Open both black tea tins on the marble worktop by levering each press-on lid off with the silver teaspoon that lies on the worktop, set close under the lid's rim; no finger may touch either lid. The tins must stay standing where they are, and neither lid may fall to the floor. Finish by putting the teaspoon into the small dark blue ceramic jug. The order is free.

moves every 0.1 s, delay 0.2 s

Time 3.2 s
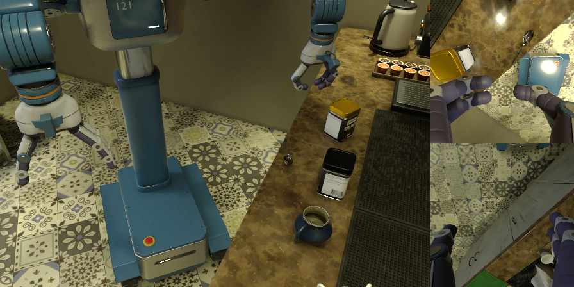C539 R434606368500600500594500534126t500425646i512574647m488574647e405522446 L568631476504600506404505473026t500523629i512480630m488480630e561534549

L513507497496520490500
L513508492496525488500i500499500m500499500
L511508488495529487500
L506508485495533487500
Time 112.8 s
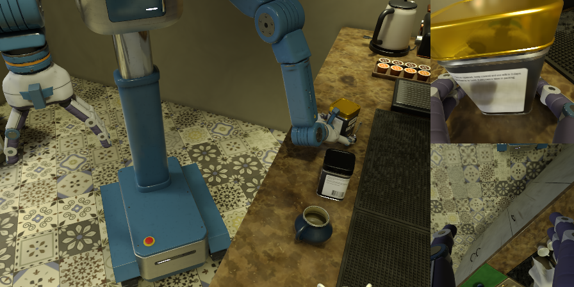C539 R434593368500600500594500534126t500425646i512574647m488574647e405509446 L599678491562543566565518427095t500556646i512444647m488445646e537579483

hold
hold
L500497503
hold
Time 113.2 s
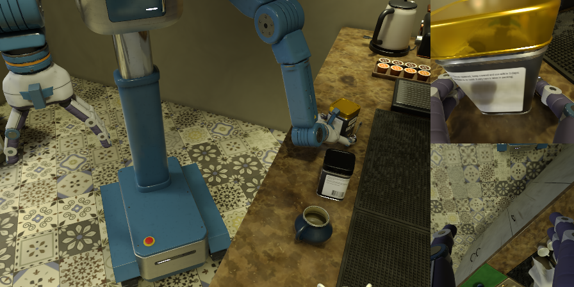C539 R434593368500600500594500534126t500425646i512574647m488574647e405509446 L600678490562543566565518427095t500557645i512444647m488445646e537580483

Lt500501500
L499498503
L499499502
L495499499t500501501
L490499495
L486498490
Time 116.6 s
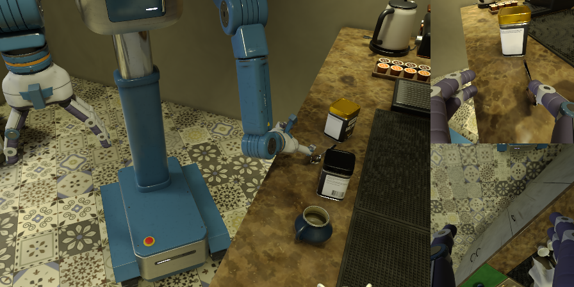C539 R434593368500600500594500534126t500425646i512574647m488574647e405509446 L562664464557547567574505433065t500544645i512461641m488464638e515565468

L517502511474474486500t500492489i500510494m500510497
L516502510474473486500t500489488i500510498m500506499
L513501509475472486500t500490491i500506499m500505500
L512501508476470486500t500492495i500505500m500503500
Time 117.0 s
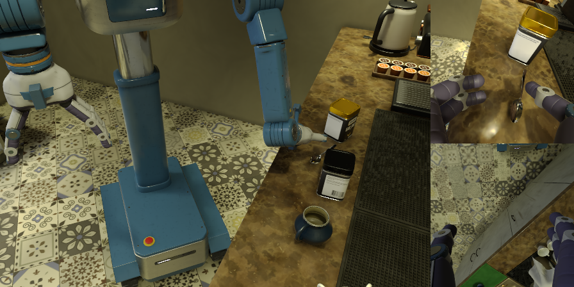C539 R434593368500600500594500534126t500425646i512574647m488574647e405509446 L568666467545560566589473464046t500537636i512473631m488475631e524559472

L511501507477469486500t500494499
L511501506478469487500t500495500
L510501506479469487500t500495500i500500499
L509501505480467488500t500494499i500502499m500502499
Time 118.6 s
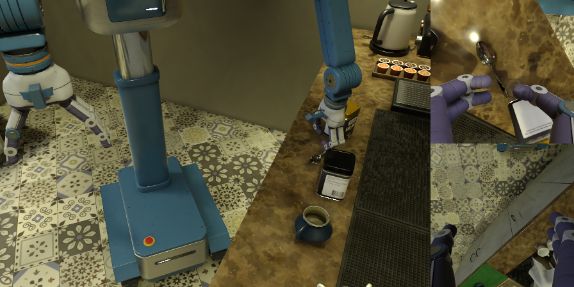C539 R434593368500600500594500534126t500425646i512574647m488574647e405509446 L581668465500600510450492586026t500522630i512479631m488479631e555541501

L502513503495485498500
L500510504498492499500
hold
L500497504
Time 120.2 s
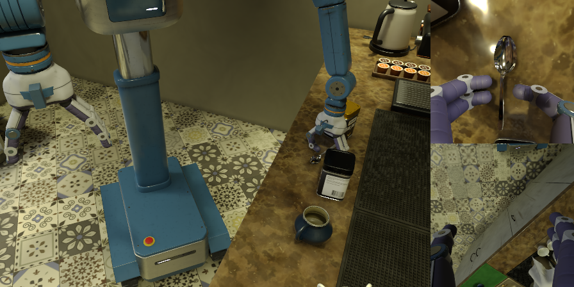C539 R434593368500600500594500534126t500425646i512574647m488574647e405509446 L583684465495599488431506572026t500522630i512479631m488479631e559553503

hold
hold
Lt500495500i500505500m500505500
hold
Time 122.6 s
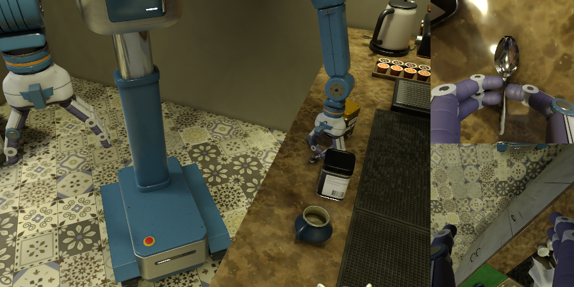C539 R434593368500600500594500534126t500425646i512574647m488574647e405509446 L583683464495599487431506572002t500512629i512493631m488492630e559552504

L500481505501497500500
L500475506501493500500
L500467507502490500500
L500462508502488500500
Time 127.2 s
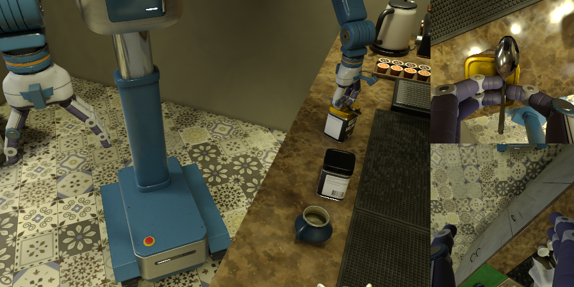C539 R434593368500600500594500534126t500425646i512574647m488574647e405509446 L598654489506600502427505432002t500512629i512493631m488492630e569546552

Lt500503500i500496500m500496500
Lt500505500i500494500m500494500
Lt500512500i500486499m500488500
Lt500508500i500489500
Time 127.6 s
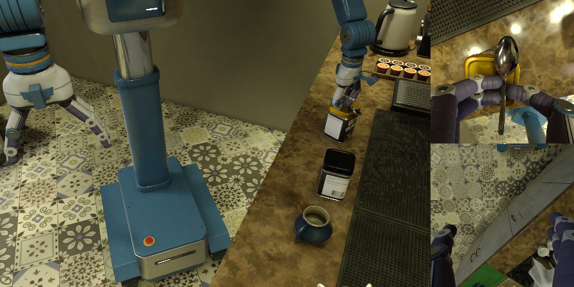C539 R434593368500600500594500534126t500425646i512574647m488574647e405509446 L598654489506600502427505432008t500515630i512490631m488489630e569546552

Lt500505500
hold
Li500499500
hold
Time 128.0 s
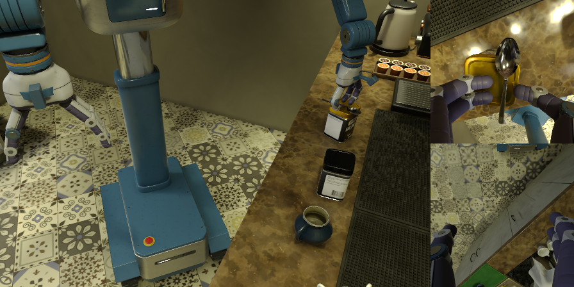C539 R434593368500600500594500534126t500425646i512574647m488574647e405509446 L598654489506600502427505432026t500523630i512479631m488479631e569546552

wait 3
L497494511
L496491510501500499500
L496486510502500498500
L495482509503500497500
L495481509504500496500
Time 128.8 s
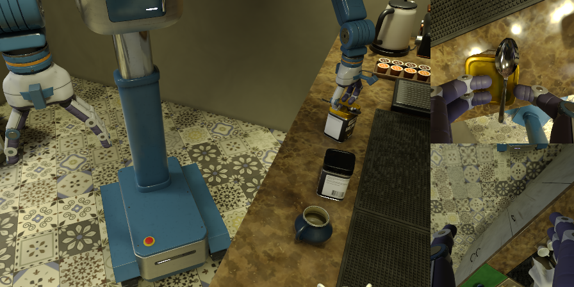C539 R434593368500600500594500534126t500425646i512574647m488574647e405509446 L598652489507600503427507433026t500523630i512479631m488479631e569545553

L495481509504500496500
L495483510504500497500
L496488511
hold
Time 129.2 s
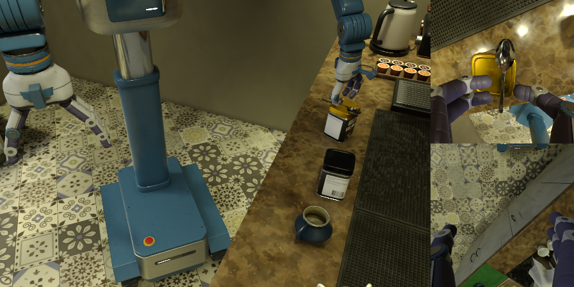C539 R434594368500600500594500534126t500425646i512574647m488574647e405509446 L597646488514599508427516433026t500523630i512479631m488479631e568543553

hold
hold
hold
L489493501504499495500t500505500i500494500m500494500
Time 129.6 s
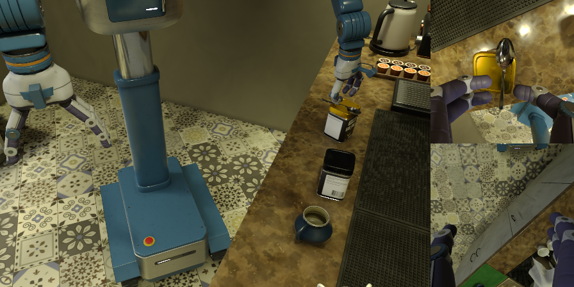C539 R434593368500600500594500534126t500425646i512574647m488574647e405509446 L597646488514599508427516433026t500523630i512479631m488479631e568543553

L480491492509500490500t500513504i500482509m500482509
L475493486513506490500t500519512i500471516m500471516
L477495485516514492500t500529515i500475513m500475513
L485498488519524497500t500523511
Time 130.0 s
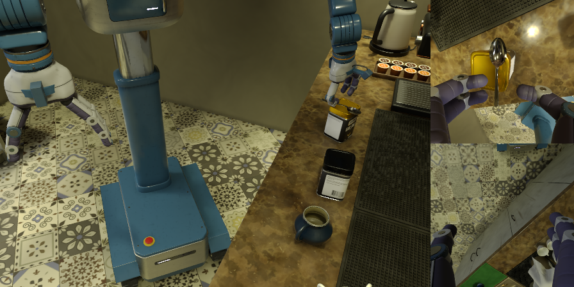C539 R434593368500600499594500534126t500425646i512574647m488574647e405509446 L591644484525595518428530438052t500533634i512464640m488464639e564529533

L492500492522532503500t500515505i500491502m500491502
L496501495523535507500i500494501
L496500496523535508500t500502500
L495499497524534509500
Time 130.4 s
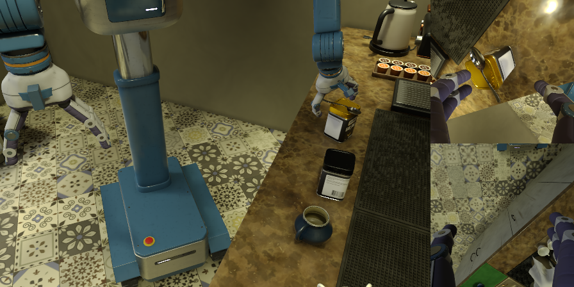C539 R434593368500600500594500534126t500425646i512574647m488574647e405509446 L587645477535587535409540492094t500557646i512445647m488445646e552525507

L495498498524533510500
L496498499525532511500
L498499501526532512500
L499499503526531513500
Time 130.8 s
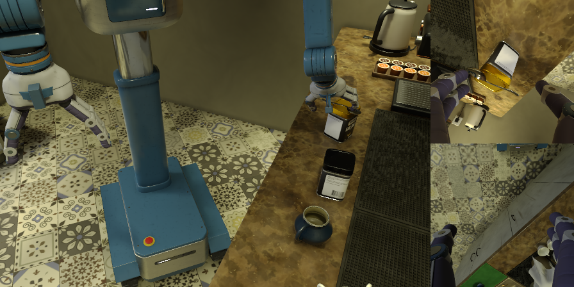C539 R434593367500600500594500534126t500425646i512574647m488574647e405509446 L585645475543578546414519548095t500557646i512445647m488444646e544528494

L500499503526530514500
L500499503527530515500
L500499503528529516500
L500499502529528517500
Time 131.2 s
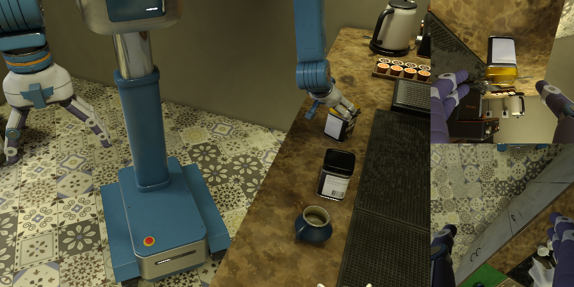C539 R434593368500600500594500534126t500425646i512574647m488574647e405509446 L585645475549569554444477580095t500557646i512445647m488444646e539533486

L500499502529527517500
L500499503529526518500
L500499503530525519500
L499499503530524519500
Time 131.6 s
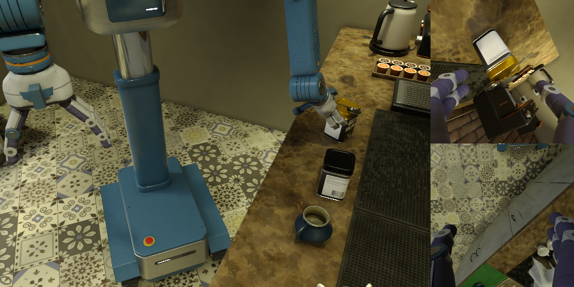C539 R434593368500600500594500534126t500425646i512574647m488574647e405509446 L585645475554559560482439577095t500557646i512445647m488444646e535538481

L499500502530523519500
L500502502531523520500
L500503502530521520500
L500504503532521521500
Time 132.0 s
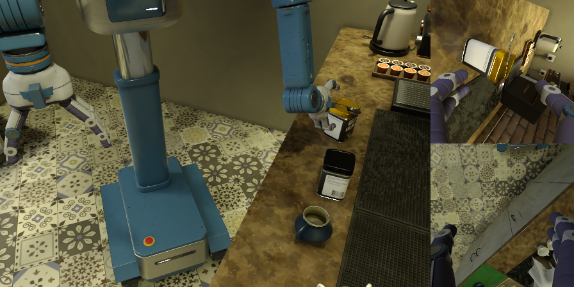C539 R434593368500600500594500534126t500425646i512574647m488574647e405509446 L585646475560548564526413542095t500557646i512445647m488444646e532545477

L500504503532520522500
L500504503532519522500
L500504504532518522500
L500506505533517522500
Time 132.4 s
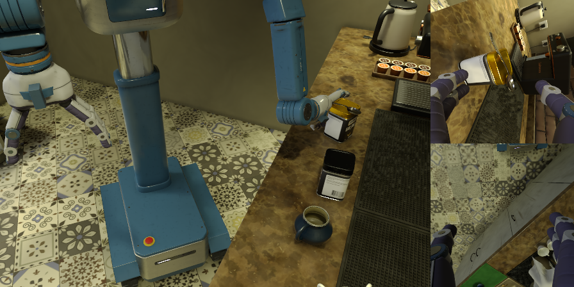C539 R434593368500600500594500534126t500425646i512574647m488574647e405509446 L585648475565538566558419489095t500557646i512445647m488444646e529552474

L500506505534517522500
L499507506533516522500
L498508507532514521500
L499514508528510514500
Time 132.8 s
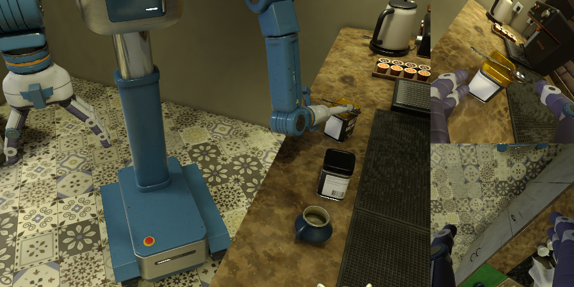C539 R434593368500600500594500534126t500425646i512574647m488574647e405509446 L585651477570528565570459442095t500557646i512445647m488444646e527559473

L501520507522506506500
L502524507515503499500
L503523506509502495500
L502513505504501496500
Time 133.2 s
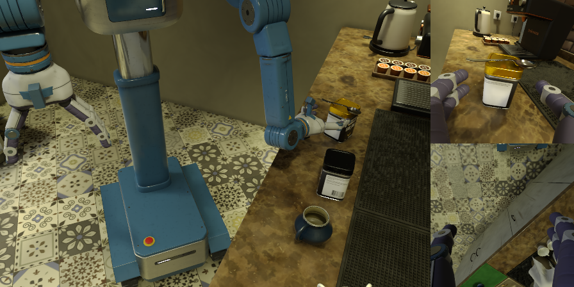C539 R434593368500600500594500534126t500425646i512574647m488574647e405509446 L586659479574515566568490427095t500557646i512445647m488444646e525575474

hold
hold
hold
L499498503
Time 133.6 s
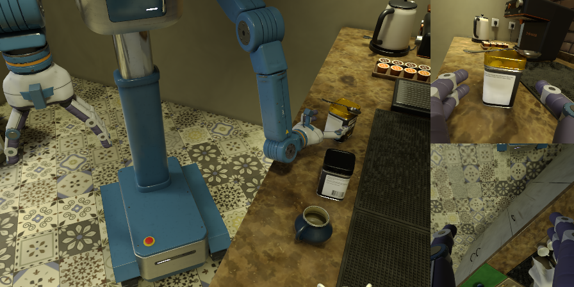C539 R434593368500600500594500534126t500425646i512574647m488574647e405509446 L586662479575510566567491426095t500557646i512445647m488444646e524582475

hold
L500499502
hold
hold
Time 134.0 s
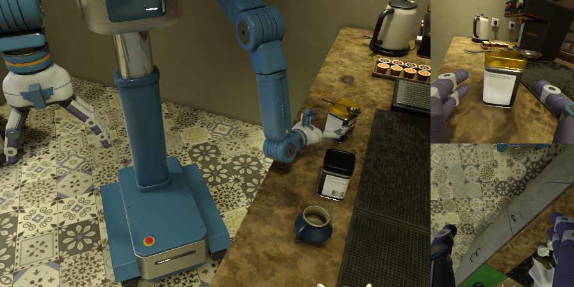C539 R434593368500600500594500534126t500425646i512574647m488574647e405509446 L586663479575510566567491426095t500557646i512445647m488444646e524582475

hold
L504498507
L510499512
L515498516
L517498519
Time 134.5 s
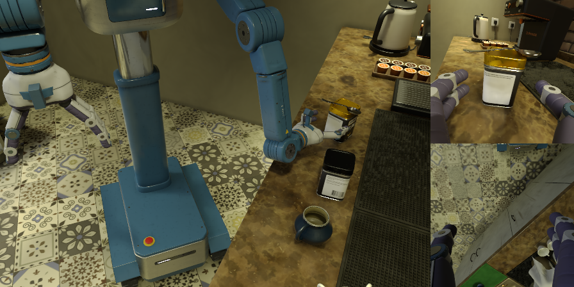C539 R434593368500600500594500534126t500425646i512574647m488574647e405509446 L588663481574510566567491426095t500557646i512445647m488444646e526582476

L520498522
L521498523
L518497521
L514497517
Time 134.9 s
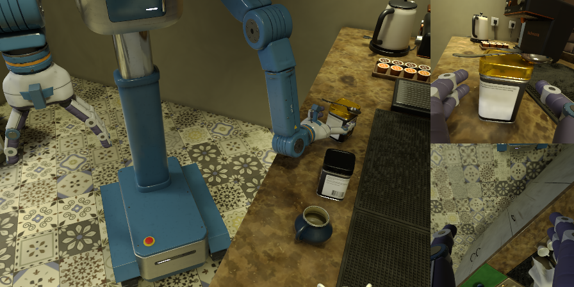C539 R434593368500600500594500534126t500425646i512574647m488574647e405509446 L595663488574510566567491426095t500557646i512445647m488444646e532582479

L510497513
L507497510
L503495507
L500492504
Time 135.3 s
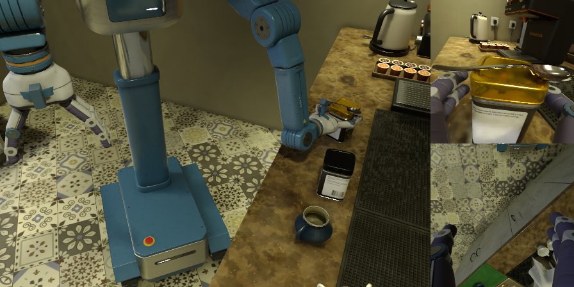C539 R434593368500600500594500534126t500425646i512574647m488574647e405509446 L602663494575510566567491426095t500557646i512445647m488444646e536581482

L499491502
L499490502
L500489502
L500489503
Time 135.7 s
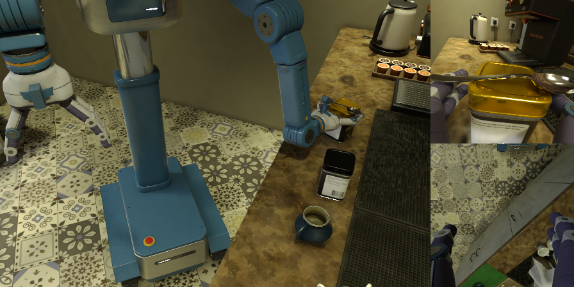C539 R434593368500600500594500534126t500425646i512574647m488574647e405509446 L602661494575510566567491426095t500557646i512445647m488444646e537578482

hold
L499496503
hold
hold
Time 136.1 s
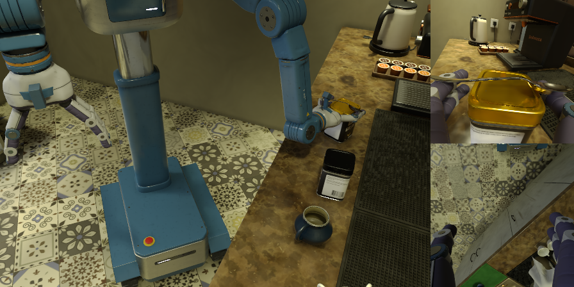C539 R434593368500600500594500534126t500425646i512574647m488574647e405509446 L602658494575510566567491426095t500557646i512445647m488444646e537575481

hold
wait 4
L498495501
L495493498
L492493495
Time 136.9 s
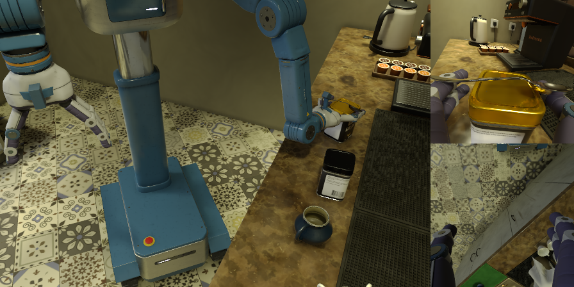C539 R434593368500600500594500534126t500425646i512574647m488574647e405509446 L602658494575510566567491426095t500557646i512445647m488444646e537575481

L490495493
L487497492
L486498491
L488501491
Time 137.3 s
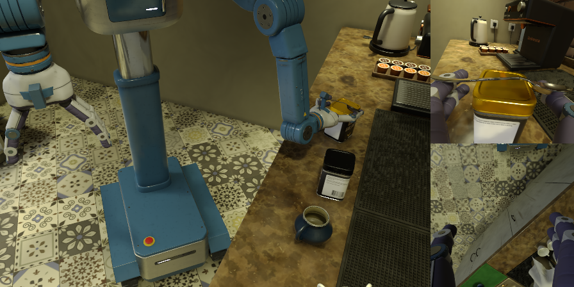C539 R434593368500600500594500534126t500425646i512574647m488574647e405509446 L598656490575510566567491426095t500557646i512445647m488444646e535574479

L490505493
L495510497
L499514501
L501516503
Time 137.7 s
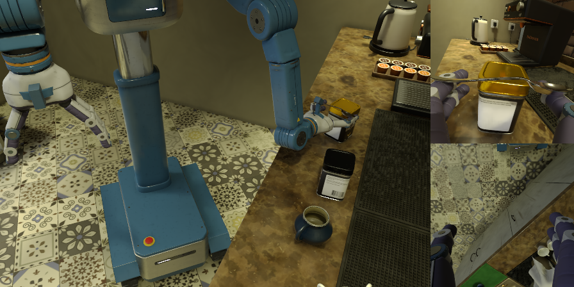C539 R434593368500600500594500534126t500425646i512574647m488574647e405509446 L594659486575510566567491426095t500557646i512445647m488444646e531577477

L501516504
L503512506500500500500
L505507508
L507502510
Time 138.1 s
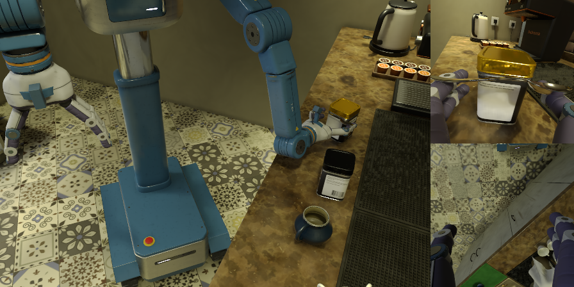C539 R434593368500600500594500534126t500425646i512574647m488574647e405509446 L595666487574510566567491426095t500557646i512445647m488444646e529586480

L507499510
L506498510
L504497508
L502497505
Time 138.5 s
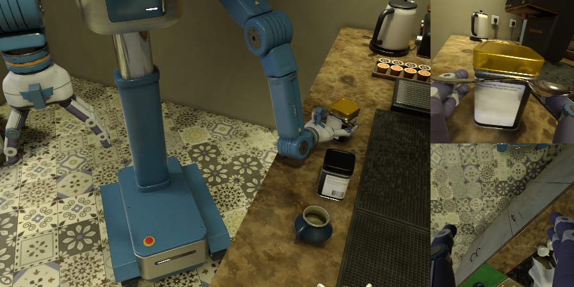C539 R434593368500600500594500534126t500425646i512574647m488574647e405509446 L598668490574510566567491426095t500557646i512445647m488444646e531587481

hold
hold
hold
Lt500498500i500501500m500502500
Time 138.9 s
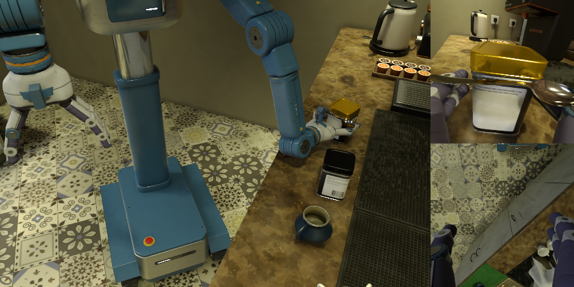C539 R434593368500600500594500534126t500425646i512574647m488574647e405509446 L599668490574510566567491426095t500557646i512445647m488444646e532588482

Lt500485496i500512500m500512499
Lt500486497
Lt500490498i500512497m500513495
Lt500500499i500509494
